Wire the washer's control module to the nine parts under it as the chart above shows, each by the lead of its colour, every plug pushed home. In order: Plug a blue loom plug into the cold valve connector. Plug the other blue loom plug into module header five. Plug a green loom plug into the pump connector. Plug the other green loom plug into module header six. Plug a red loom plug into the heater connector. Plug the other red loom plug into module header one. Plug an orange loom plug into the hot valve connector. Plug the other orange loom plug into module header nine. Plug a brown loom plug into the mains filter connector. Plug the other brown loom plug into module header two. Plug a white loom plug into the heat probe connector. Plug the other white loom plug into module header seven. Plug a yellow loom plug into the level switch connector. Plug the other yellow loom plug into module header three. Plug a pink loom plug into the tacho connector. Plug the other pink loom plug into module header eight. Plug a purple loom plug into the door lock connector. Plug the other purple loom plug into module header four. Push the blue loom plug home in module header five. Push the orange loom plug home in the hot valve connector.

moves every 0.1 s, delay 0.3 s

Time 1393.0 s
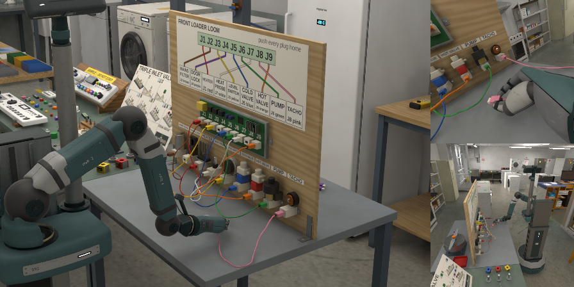C519 R501736732523544587597500474004t515532624i517560625m506544565e438633678

R526463467500507499500
R530467465502509499500
R531470464503509500500
R530470463503509499500
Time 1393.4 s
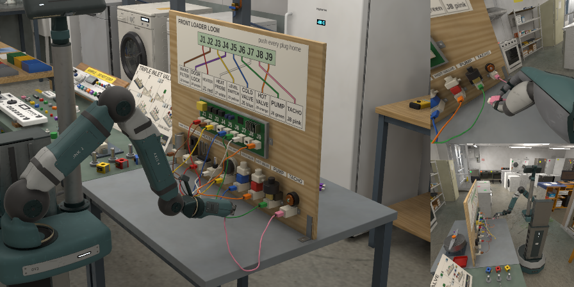C519 R508717720529549582594498467005t516532624i517560625m506545563e432617667

R530471461503509499500
R531472461503510499500
R534475461503509499500
R538479462502509499500
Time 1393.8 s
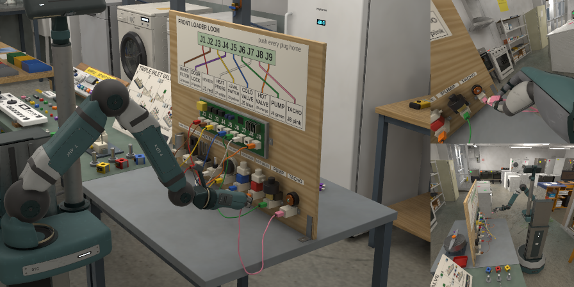C519 R521704704541545579589498455005t515532624i517560625m506545563e430610657

R542482464502509499500
R543485465502508499500
R543488465502508499500
R543489463501508499500
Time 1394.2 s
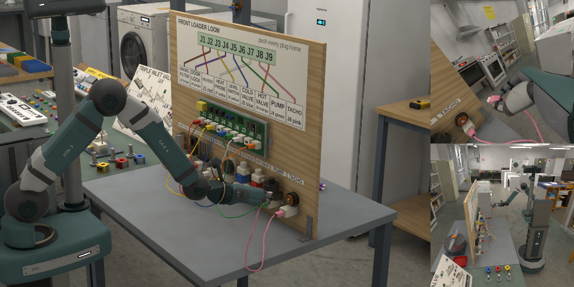C519 R537693688552542574582499443005t516532624i517560625m506545563e430607649

R538490465501507499500
R530491470501506499500
R519494479
R508498489500502500500
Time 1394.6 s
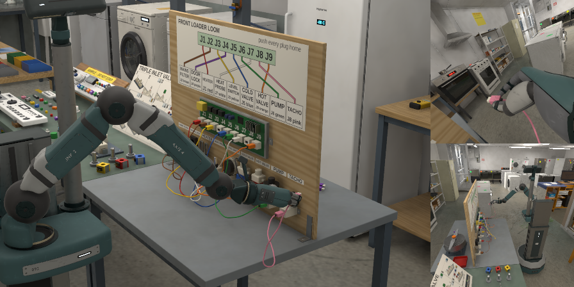C519 R553689675560540570576500435005t516532624i517560625m506545563e435611644

hold
hold
hold
hold
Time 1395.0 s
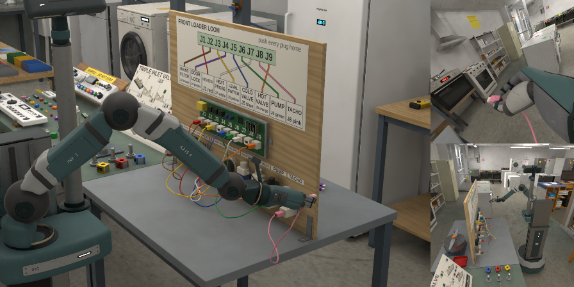C519 R562686666564539567572501431005t516532624i517560625m506545563e438614641

B499500500
B494500498
B488500497
B482500495
B476500494
Rt503514496m500500499 B469500492
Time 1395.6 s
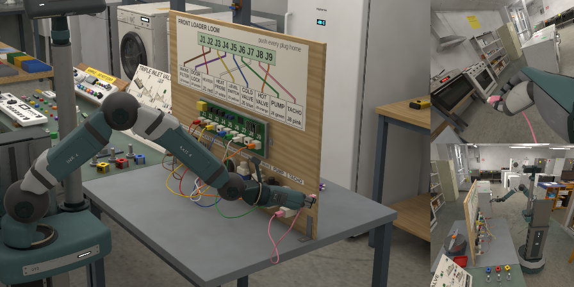C519 R562686666564539566572501431005t516532624i517560625m506545563e438614642

B464500491
B458500489
B454500488
B449501486
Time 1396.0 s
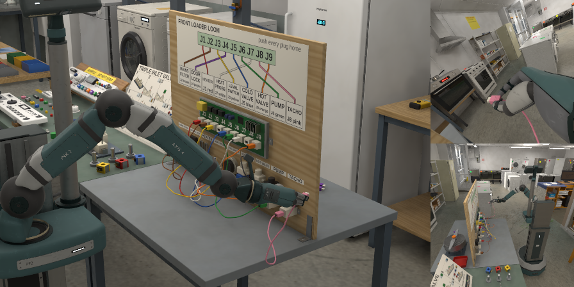C519 R557686670565539565571500429005t516532624i517560625m506545563e432614649

B444501485
B440501485
B437501485
B434501483
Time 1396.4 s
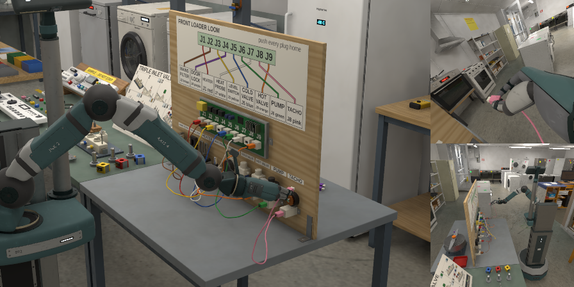C519 R546686680568539563568500427005t517532624i517559625m506545562e421614663

B432501483
B429501482
B428501481
B427501481
